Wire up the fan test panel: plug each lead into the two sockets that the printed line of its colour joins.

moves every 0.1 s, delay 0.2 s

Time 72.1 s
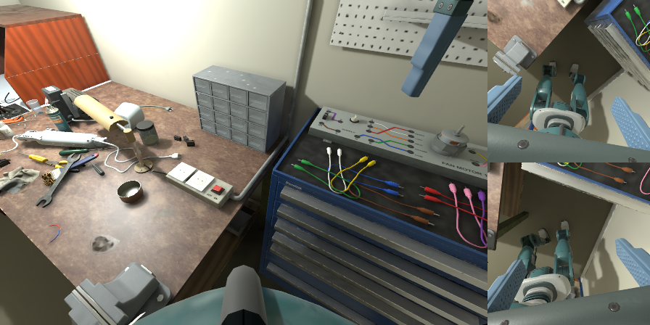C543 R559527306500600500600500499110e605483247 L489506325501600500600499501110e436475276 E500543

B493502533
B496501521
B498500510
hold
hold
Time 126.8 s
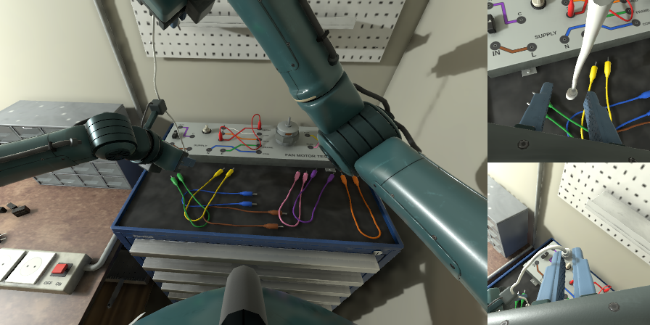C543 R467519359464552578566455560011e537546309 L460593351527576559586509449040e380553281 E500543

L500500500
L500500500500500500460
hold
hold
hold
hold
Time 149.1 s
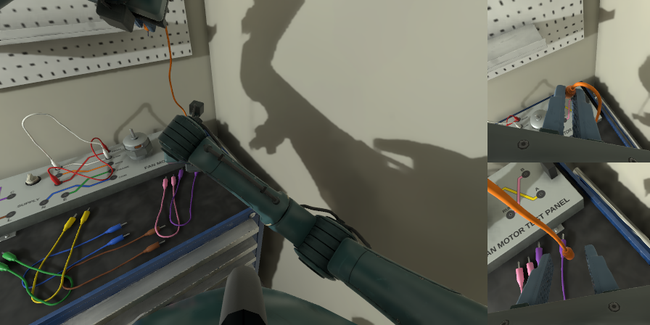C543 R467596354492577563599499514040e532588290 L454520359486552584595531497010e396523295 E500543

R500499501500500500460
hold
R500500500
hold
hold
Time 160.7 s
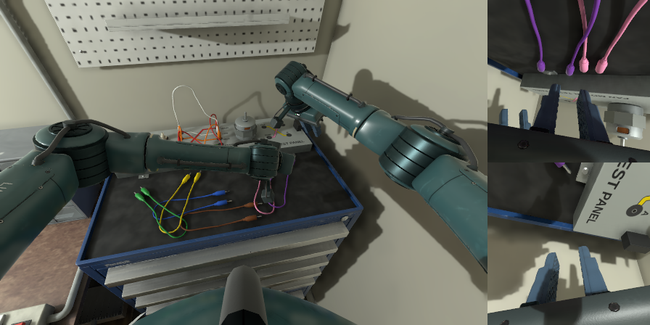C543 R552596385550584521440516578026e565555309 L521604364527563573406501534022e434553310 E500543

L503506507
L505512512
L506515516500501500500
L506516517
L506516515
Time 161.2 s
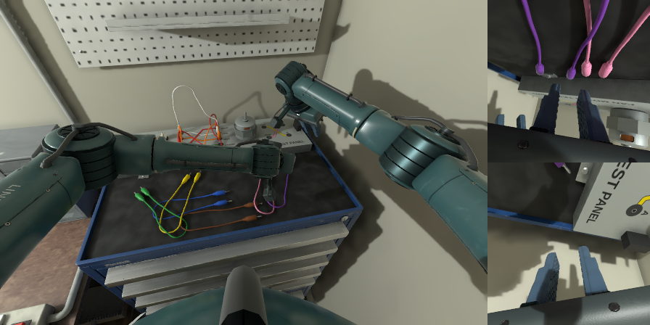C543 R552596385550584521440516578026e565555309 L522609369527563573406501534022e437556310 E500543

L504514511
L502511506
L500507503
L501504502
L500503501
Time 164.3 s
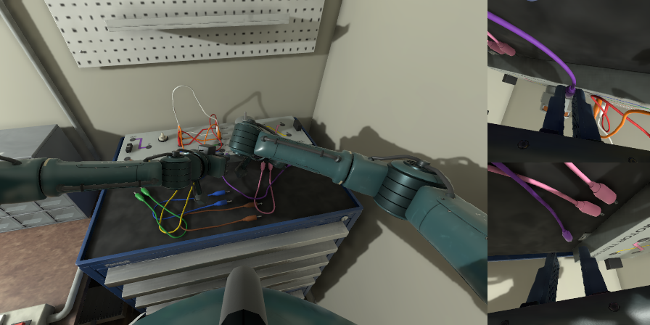C543 R528605365556567549433501574026e565569305 L483606368539550577409510540010e396557296 E500543

R500499501
hold
hold
hold
hold
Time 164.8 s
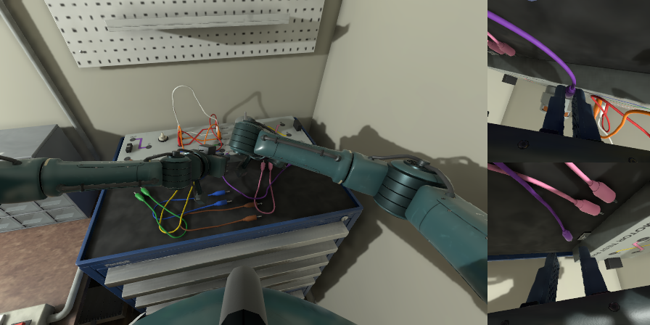C543 R528605366555567549433501574026e565569305 L483606368539550577409510540010e396557296 E500543

hold
hold
hold
hold
R503503502
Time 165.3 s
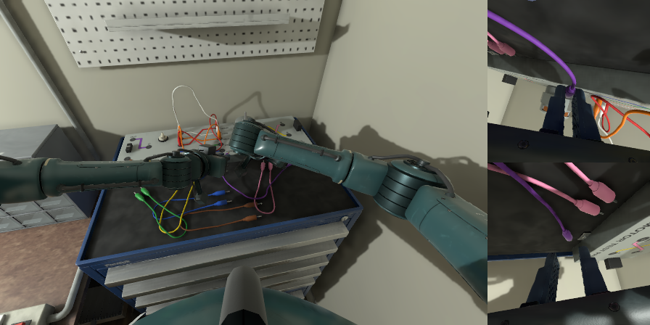C543 R528605366555567549433501574026e565569305 L483606368539550577409510540010e396557296 E500543

R507506505
R512511509500499499500
R514515512501498499500
R514517512
R512516510501499500500
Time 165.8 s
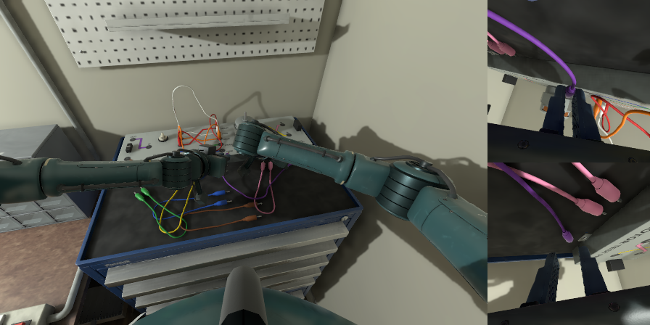C543 R532609369555567550432501573026e568570304 L483606368539550577409510540010e397557296 E500543

R509514507
R505511505
R502508503
R501505501
hold
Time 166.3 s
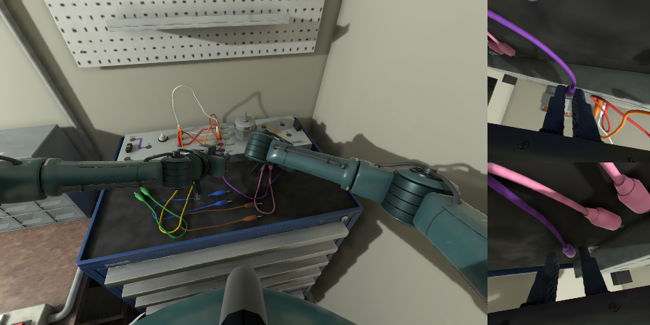C543 R536616373555566551432501573026e569572303 L483606368539550577409510540010e396557296 E500543

hold
R500502500500500500474
hold
R500502501500499500500
hold
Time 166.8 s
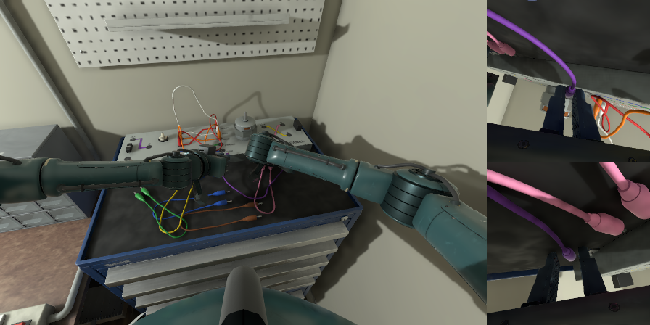C543 R537616373555566551432501573012e569572303 L483606368539550577409510540010e396557296 E500543

hold
hold
R499496502500501501500 L499498499497497496500
R498489505501501503500 L498495496493493491500
R496477508503503506500 L496491493488486483500
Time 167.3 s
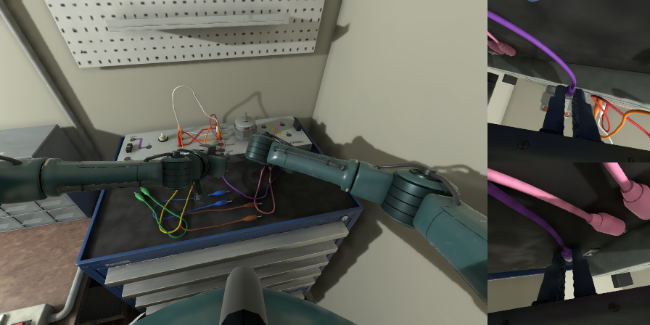C543 R536615373555566551432500573010e569572303 L483606368539551577408515537010e396557295 E500543

R493470510505505509500 L495487491485481477500
R489467512507508515500 L494484491482477473500
R486470513509511520500e497489505 L493482492481474470500e495503495
R484473513511515525500 L494480494481472469500
R482477513511517529500 L495479496481471469500
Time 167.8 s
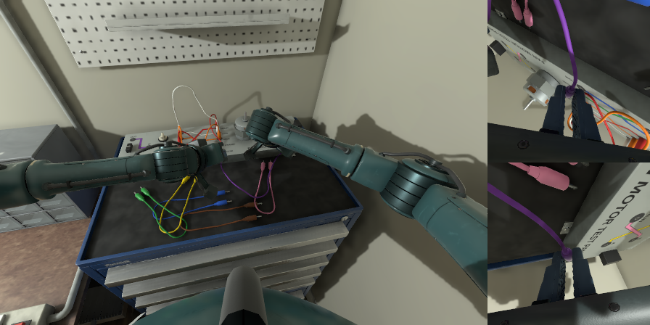C543 R531600379544573553446475580010e568567305 L480598363534557575421560490010e393559293 E500543

R481478514510518531500 L495479497482470470500
R480478514509519531500 L495478497482469470500
R479478513508519531500 L494479498483469470500
R479479513507520531500 L493480502484468470500
R478482512505520531500 L491484511484467470500
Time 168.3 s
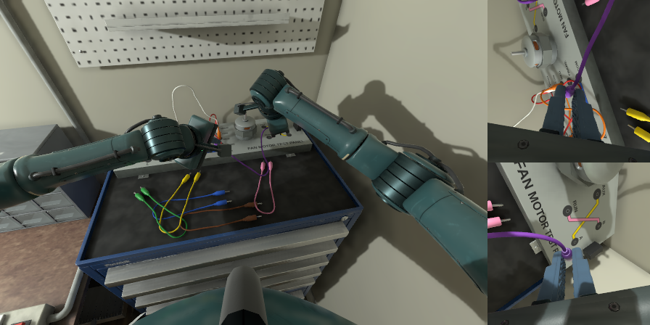C543 R521588386519582555499444583010e564566307 L477586362527564572482576438010e394562292 E500543

R477485512503520531500 L489486521484467471500
R475488511502520531500 L487489530484467471500
R474489510501521531500 L485490536485466471500e517500511
R474490509499521532500 L484491538486465472500
R474490509498520532500 L484490539487465473500
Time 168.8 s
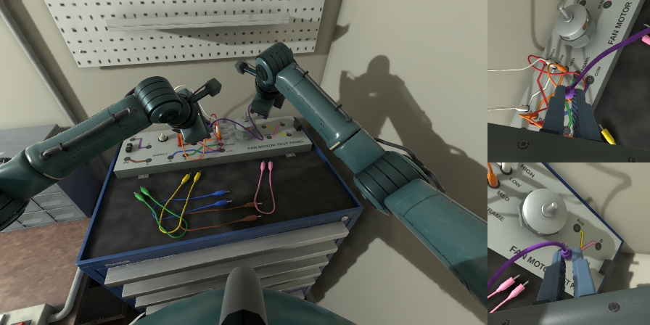C543 R509582391495583556553455572010e555567307 L472580374521572566553549430010e401565296 E500543

R475490508497519530500 L485492537488466475500
R478491508496517527500 L487492533489469478500
R483493506496513521500 L490493525492476483500
R489495504498508514500 L493496516495484489500
R495497502499504507500 L497498508498492495500
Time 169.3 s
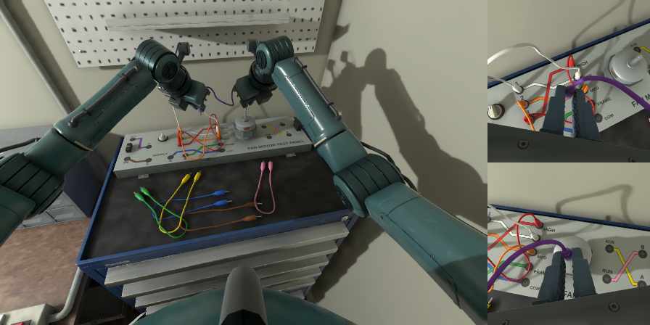C543 R496577395472578556588497548010e547567306 L464576392517578560596502471010e413562303 E500543

hold
hold
L500500500
L500500500500500500500 B500500501
B500500509
B500500524
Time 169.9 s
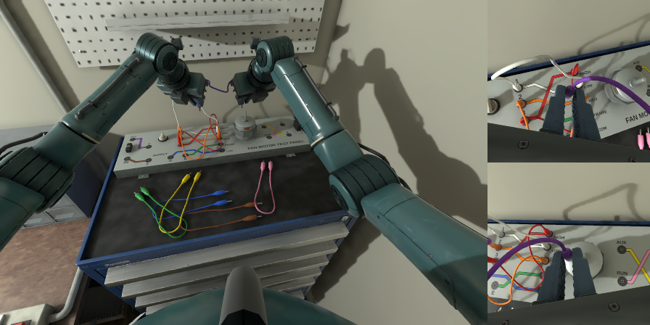C543 R495577396470577556589501546010e546567306 L464576394516578560597500475010e415562304 E500543

L499500500 B501500542
R498500499 B501500556
B501500565
B501501569
B501501568
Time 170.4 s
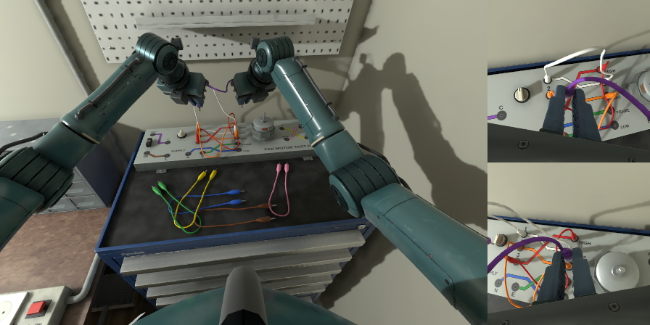C543 R495577395470577556589501547010e546567306 L464576393516578560597499475010e415562304 E500543

B501501562
B500500550
B500500535
B500500518
hold
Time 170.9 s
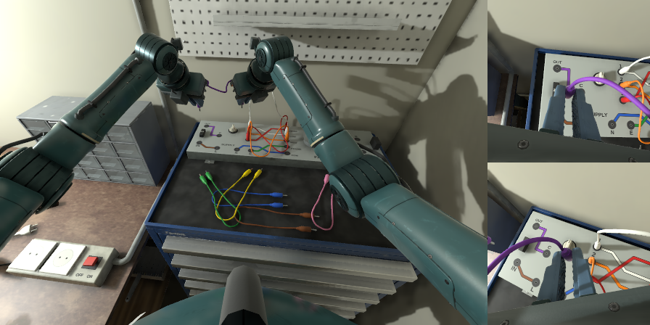C543 R495577395470577556589500546010e546567306 L464575394516578560597499475010e415562304 E500543

hold
hold
hold
hold
L502504504
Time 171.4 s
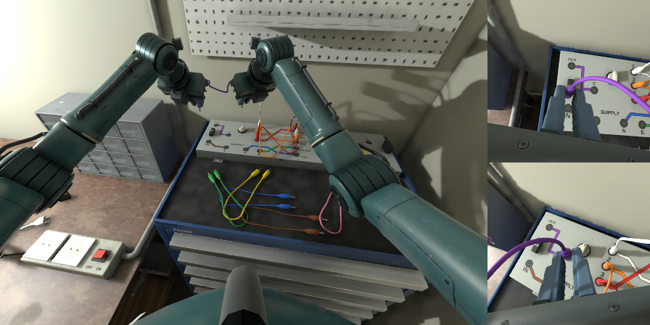C543 R495577396470577556589501547010e546567306 L464575394516578560597499475010e415562304 E500543

L504509510
L507515518
L508520525
L511525530
L511526532501500500500
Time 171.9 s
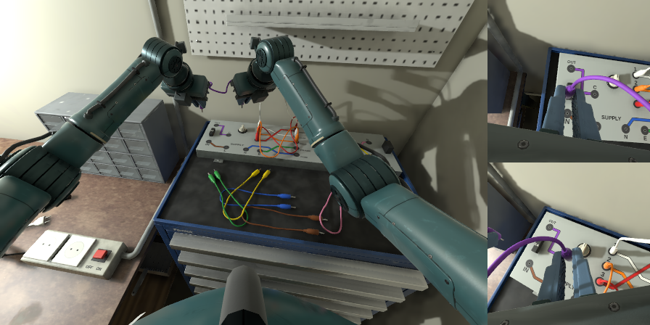C543 R495577395470577556589501546010e546567306 L466580399516578560597499475010e421562306 E500543

L511526529
L509525524
L506523516
L503520508
L500515503
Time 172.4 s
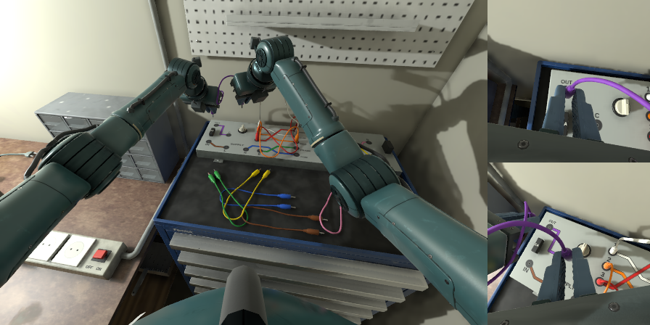C543 R495577395470577556589501546010e546567306 L471594413516578560597499475010e439557309 E500543

L499509501
L500504501500501500500
hold
hold
hold
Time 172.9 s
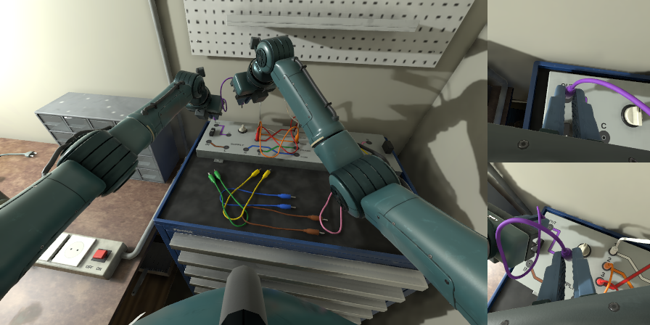C543 R495577395470577556589501546010e546567306 L471600415516578560597500474010e441557309 E500543

L501501500
L501502500
L501504499
L501505499
L500506500
L500507500
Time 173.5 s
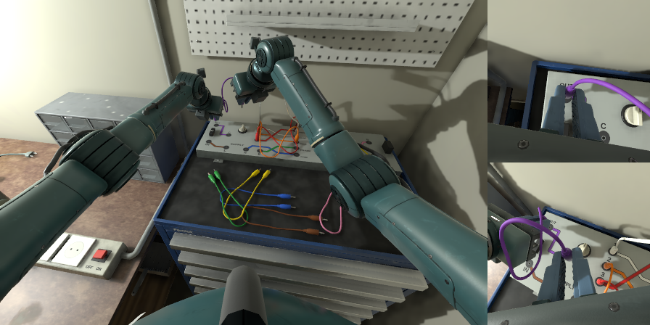C543 R495577395470577556589501547010e546567306 L472601415516578561597499474010e442558309 E500543

L500506500
L500505500
hold
hold
hold
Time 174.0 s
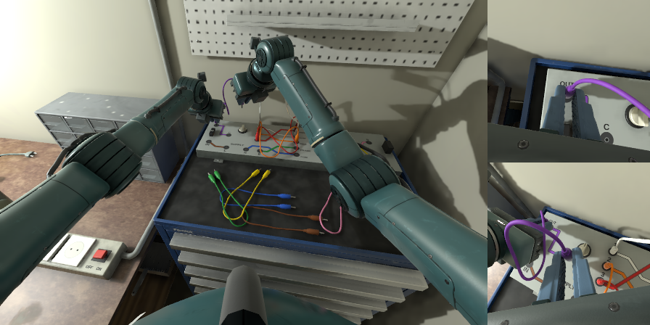C543 R495577396470577556589501546010e546567306 L472603415516578561597500474010e443559309 E500543

L500507499
L500511499499500500500
L500515500498500500500
L500517499496500501500
L500519499
L500520498
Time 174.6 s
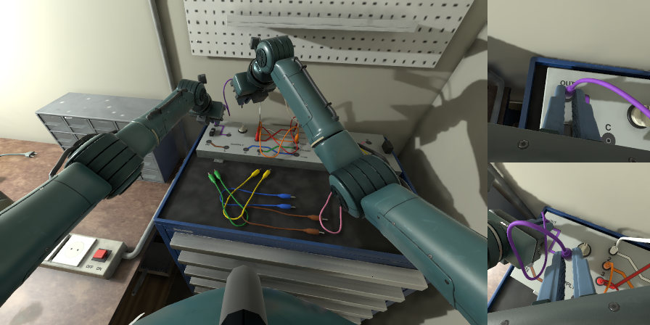C543 R495576396470577557589500546010e546568307 L472604416516578561597500474010e447556310 E500543

L500518498
L500514498497500500500
L500509498498500499500
L500504498499500499500
L500502498
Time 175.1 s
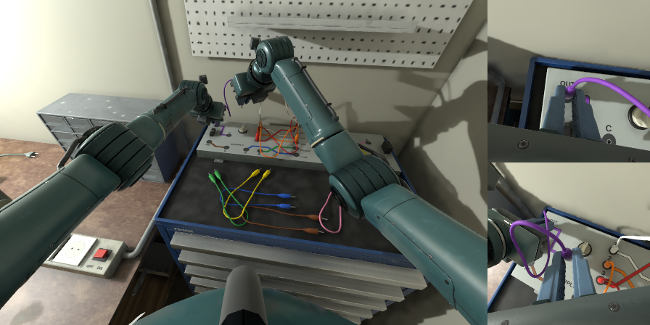C543 R495577396470577557589501547010e546568307 L472604416516578561597500474010e446557310 E500543

L500502498500500500500
hold
L501502499499500500500
hold
hold
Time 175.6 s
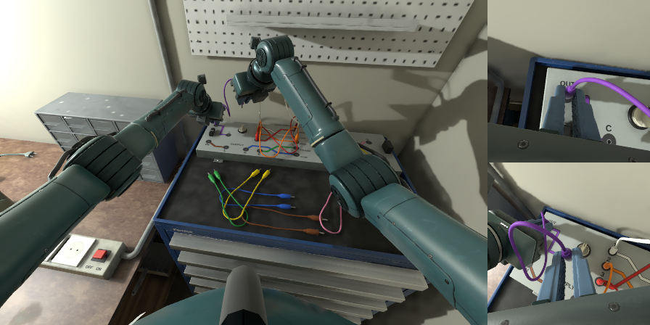C543 R495577396470577556589501546010e546567306 L472604415517577562597500474010e443559309 E500543

L500505499500500500500
L500508498501500499500
L500513498
L500518498498500500500
L500519498496500501500
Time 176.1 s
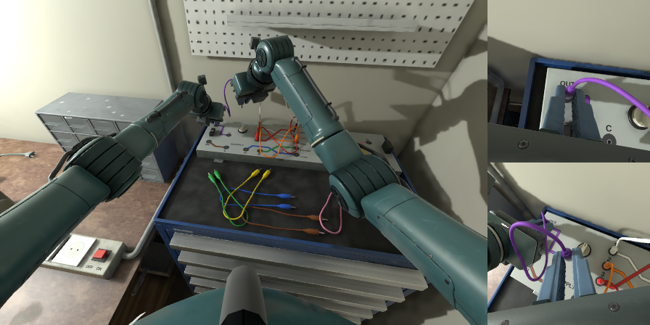C543 R495576396470577557589501547010e546567306 L472605415517575563597499475010e441562309 E500543

L500516498
L500513498
L500510498498500500500
L500504499499500500500
L500498499500500500500
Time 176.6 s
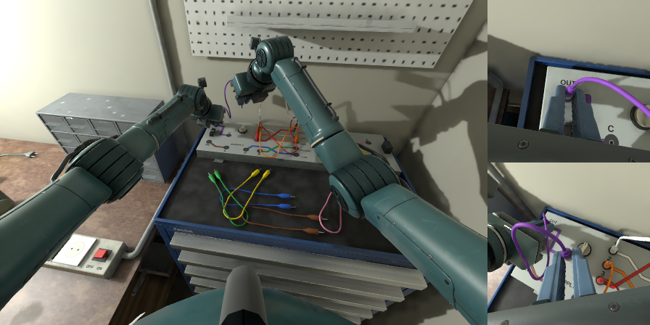C543 R495577396470577557589501547010e546568307 L472606415517575563597500475010e442562309 E500543

L500497499
hold
hold
hold
L500497499500500499512
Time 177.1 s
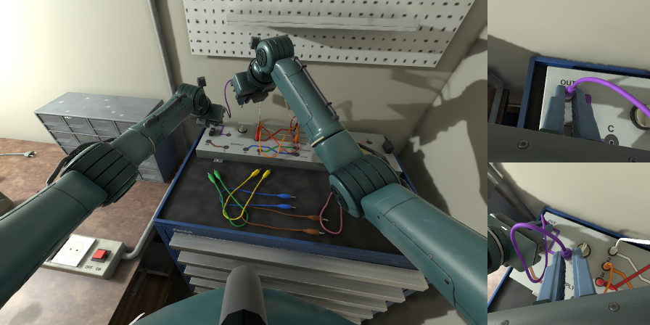C543 R495577395470577556589501546010e546567306 L472606415517575563597500475010e440563308 E500543

hold
L500498499500500500500
L500500500
L500500500
L499495497
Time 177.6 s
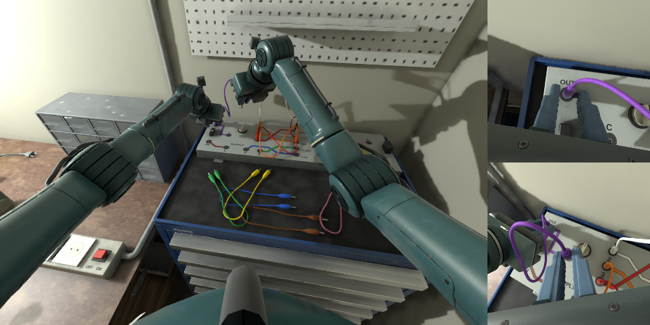C543 R495577396470577556589501546010e546567306 L472605415517575564597499475022e440563308 E500543

L498490493
L496482487e474505497
R500501500 L494475482
R497504500500503500500 L489470480
R492510500500507500500 L483468480499500500500
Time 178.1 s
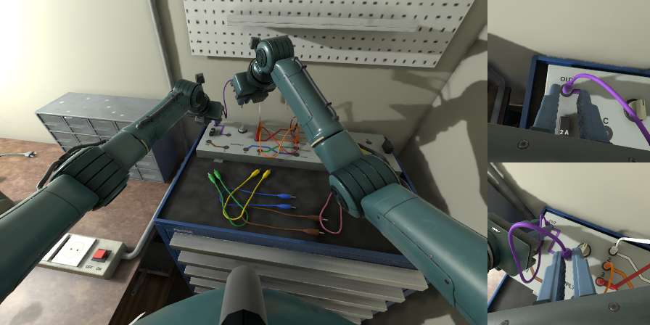C543 R495577395470577556589501547010e546568306 L470599411517575564597499475022e430565306 E500543

R483520500499514499500 L475468482498500500500
R477530501499520499500 L469470485497501500500
R475536504501520500500 L472477490
R479537506502517500500 L479484493498500501500
R488533507501510500500 L489491496
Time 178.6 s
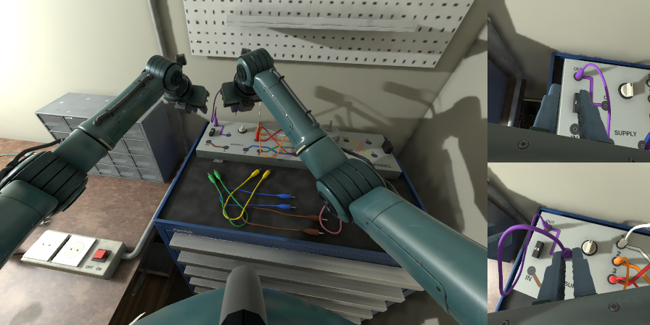C543 R488587396484578561597500525010e536569304 L459583401517577561597499474022e415563304 E500543

R495527506500504500500 L496495499
R499519503
R499512501
hold
R500501500
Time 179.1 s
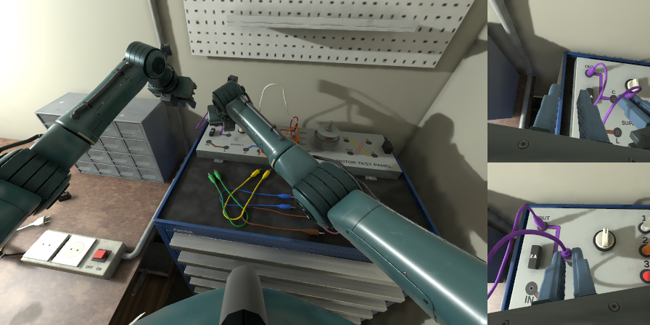C543 R483601398492577564599499513010e530568302 L455580400517578560597499474022e414562303 E500543

hold
hold
hold
R500501500
R501503500
R501505500
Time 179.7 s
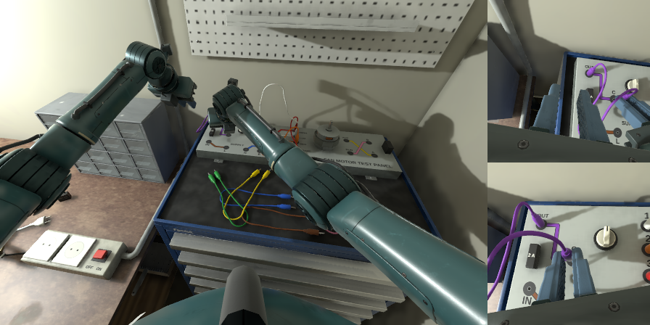C543 R483602398492577564599499513010e530569302 L455580400517578561597499474022e414562303 E500543

R501505500
R501506500
R500507500
R500506500
R500505500500501500500
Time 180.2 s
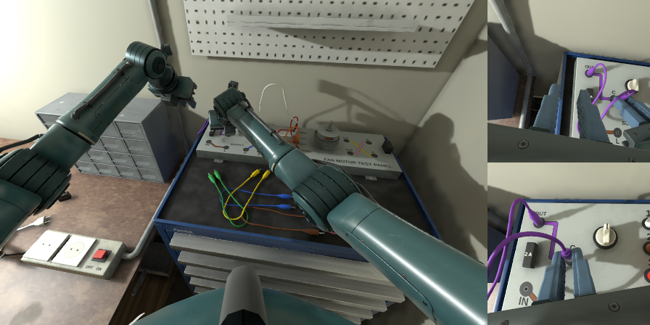C543 R484605398492577564599499513010e530570301 L455580400517578560597499474022e414562303 E500543

R500504500
hold
hold
R500506500
R500510500499500500500
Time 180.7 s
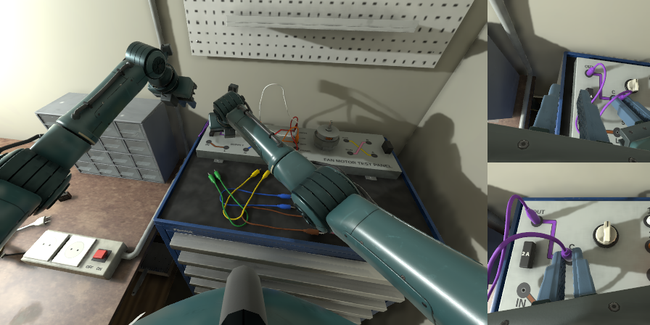C543 R483605399493576564599499512010e530570301 L455580400517578561597499474022e414562303 E500543

R500515499498500500500
R500517499497500500500
R500519499496500500500
R500517499
R500514499
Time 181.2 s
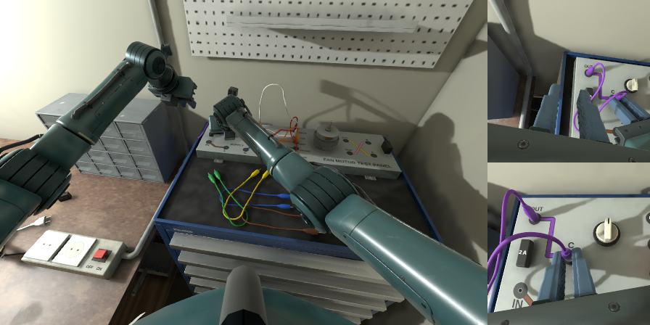C543 R483608399493576564599499512010e529570302 L455580400517578561597499474022e414562304 E500543

R500511499497500500500
R500505500498500500500
R500500499499500500500
R500499499500500500500
hold
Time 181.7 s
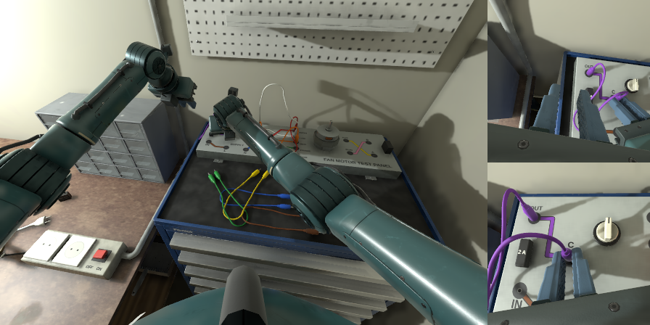C543 R484608398493577564599499512010e530570301 L455580400517578560597499474022e414562303 E500543

hold
hold
R500499500500500500530
hold
hold
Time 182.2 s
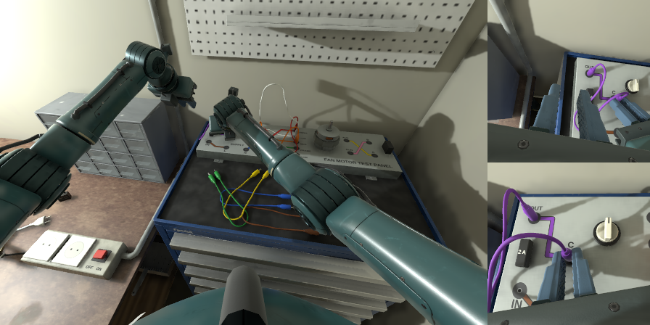C543 R483608398493576564599499512016e530571301 L455580400517578560597499474022e414562303 E500543

R500499500
hold
hold
hold
R500496497 L498499498
R501491493 L495498495
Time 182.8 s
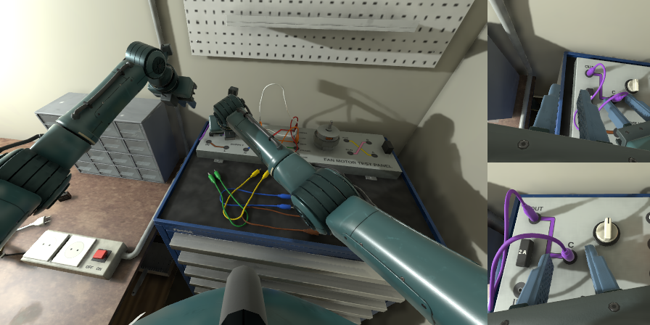C543 R483607398493576564599499512040e530571301 L455580400517578560597499474022e414562303 E500543

R502484487 L491495490
R503478483 L490494487500501500500
R504475479500498500500 L493495484501506503500
R507475477500496500500 L499497482503512508500
R511477474501493500500e524517497 L509500479506522515500
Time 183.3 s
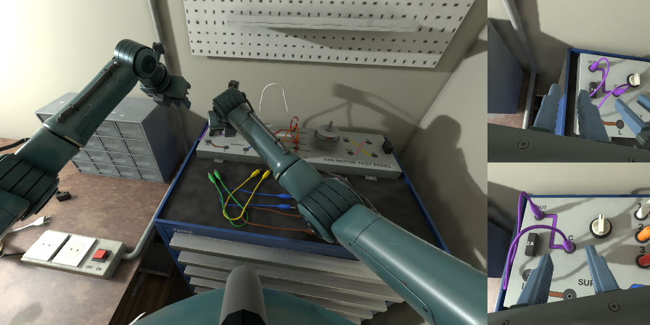C543 R484598391492576564599499513040e535577299 L451578395518578561596501471022e408563300 E500543

R514478473501490500500 L519502478508530521500e485499492
R516480472502489500500 L526504477510535524500
R517479472503488500500 L529504476511538526500
R517480471503488500500 L529505475512539527500
R517480471503488500500 L529504476513538527500
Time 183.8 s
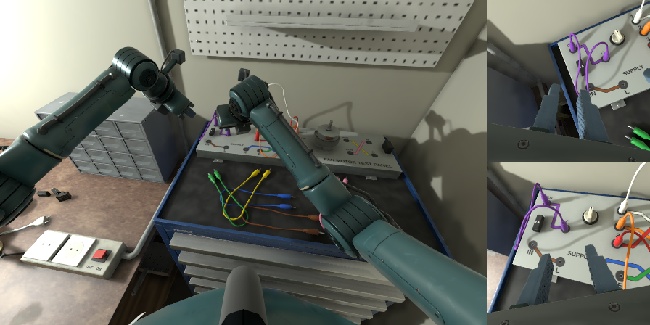C543 R493585376479573565595499532040e548585297 L462579382523575562553544428022e401563297 E500543

R517480471503488499500 L528504476514538527500
R517480472504488499500 L529506476514538527500
R518483473503488499500 L530509477515537527500
R520485474502489499500 L530513479516536528500
R521488475500491499500 L531517481516536528500
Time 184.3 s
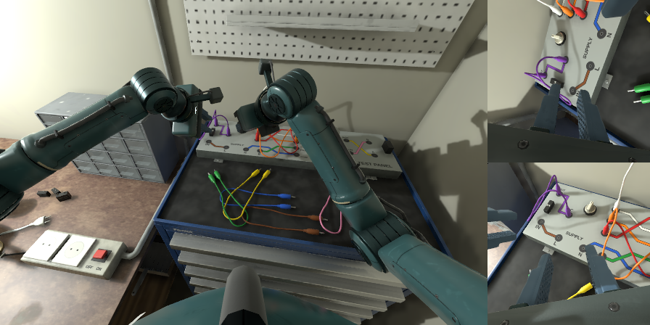C543 R501576362467570564587496549040e561590293 L476582370529572564480569431022e399561296 E500543

R522491476500492498500 L531520481516536528500
R523492477499491498500 L531522481517536528500
R523492476499491498500 L531523482518535528500
R523491476499491498500e530494495 L532523482519535528500e513493509
R523492476500492498500e541488494 L532522482519534528500
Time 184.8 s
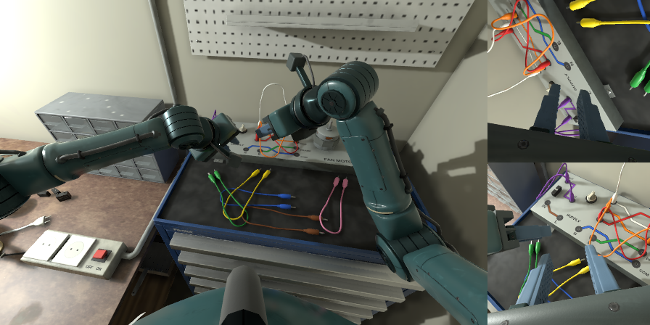C543 R514570348458571557576493564040e572591290 L494594359535567565414550495022e403560299 E500543

R523492477500492498500e545483493 L530520482518532527500
R520493479499492499500e542483491 L528520483517529525500
R514494484499494499500e528488493 L520515488513522519500
R509496490e514495495 L513510492509515512500
R504498495500498500500 L506504496504508506500
